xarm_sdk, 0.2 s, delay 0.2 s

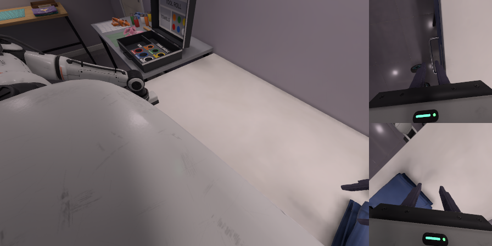R 433 -247 995, 1 0 -100, 81 59 1, 60. L 269 463 811, 0 0 -100, 99 -13 0, 31. Base. Head 45 55. Camera 121 51 1358, 41 41 -82, 71 -71 0
right.set_servo_cartesian([433.1, -246.6, 994.8, 179.4, 0.2, 126.2])
right.set_gripper_position(399)
left.set_servo_cartesian([269.3, 463.1, 810.7, -179.8, 0.2, 82.6])
left.set_gripper_position(203)
base.move(0.0, 0.0, 0.0)
head.move(45.0, 55.0)

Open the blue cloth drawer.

right.set_servo_cartesian([427.3, -239.7, 992.0, 180.0, 0.0, 127.4])
left.set_servo_cartesian([269.1, 463.1, 802.0, -180.0, 0.2, 82.7])
